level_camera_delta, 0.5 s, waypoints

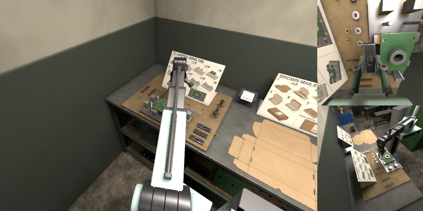R 120 646 775, 0 100 0, -58 0 -81, 25. Base. Camera 792, 0 70 72, 100 0 0

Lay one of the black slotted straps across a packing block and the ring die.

R376494528500500501489
